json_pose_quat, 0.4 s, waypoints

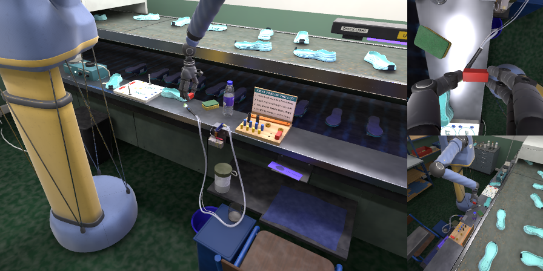R 371 -571 880, 1 1 -100, -97 25 -1, 48, tips 0 -36 176, 15 36 178, -15 34 178. Base. Camera -1011 -1080 1562, 80 24 -55, 30 -96 1
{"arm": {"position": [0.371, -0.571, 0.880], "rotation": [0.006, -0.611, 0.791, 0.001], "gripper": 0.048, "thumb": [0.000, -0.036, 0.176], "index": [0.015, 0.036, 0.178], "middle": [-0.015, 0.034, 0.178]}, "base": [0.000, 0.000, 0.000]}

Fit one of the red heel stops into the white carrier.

{"arm": {"position": [0.458, -0.481, 0.881], "rotation": [0.005, -0.615, 0.789, 0.006], "gripper": 0.033, "thumb": [0.000, -0.026, 0.174], "index": [0.015, 0.028, 0.176], "middle": [-0.015, 0.028, 0.176]}}
